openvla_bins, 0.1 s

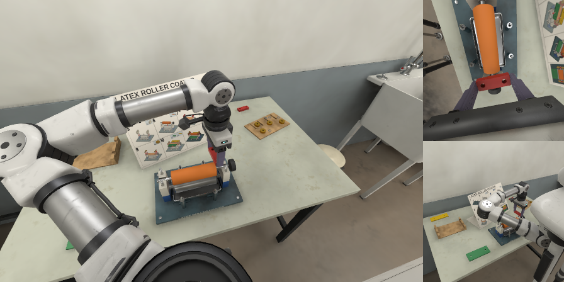R 12 41 537, 0 71 71, -36 -66 66, 67. Base. Head -15 45. Camera 580, 0 -71 -71

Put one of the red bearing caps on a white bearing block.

134 128 129 128 131 130 128 128 128 128 128 128
